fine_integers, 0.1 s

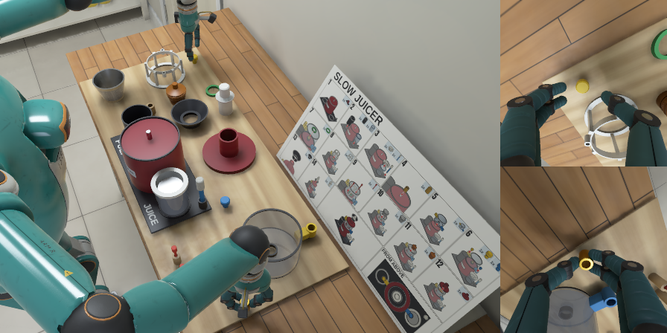R 393 -449 46, -3 1 -100, -86 51 3, 11, tips 0 -13 146, 12 15 147, -12 14 147. L 615 376 65, 0 2 -100, -50 -87 -2, 51, tips 0 35 145, 12 -33 146, -12 -33 147. Base. Camera 217 -823 1007, 28 56 -78, 89 -45 0
39350,-44876,4599,15498,-27118,-335,1084,0,-1338,14569,1152,1519,14652,-1152,1394,14700,61474,37574,6516,-30125,8092,105,5058,0,3478,14539,1152,-3293,14611,-1151,-3287,14657,0,0,0

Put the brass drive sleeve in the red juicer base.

39228,-43131,7799,15489,-27133,-330,0,0,-280,14134,1151,811,14393,-1152,495,14400,61479,37614,6565,-30126,8089,96,5070,0,3487,14535,1152,-3360,14598,-1152,-3269,14648,-13,8,0
